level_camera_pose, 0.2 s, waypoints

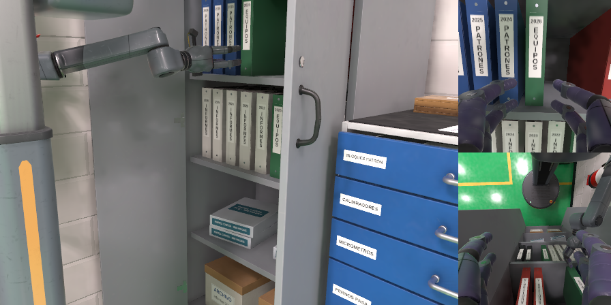R -27 -285 1033, 0 100 0, -68 0 74, 151, tips 22 -87 176, 22 87 176, -22 87 176, -22 -87 176. L -4 -12 1393, 73 -11 68, 68 0 -73, 66, tips 22 43 176, 22 -43 176, -22 -42 176, -22 42 176. Camera 1164, 0 23 97, 100 -1 0
R493429508500600500432500574151t500500500i500500500m500500500r500500500 L499497598573489568568500427066t500500500i500500500m500500500r500500500

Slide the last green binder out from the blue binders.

R494429508500600500432500574151 L505497603573490568568500427066m500500501
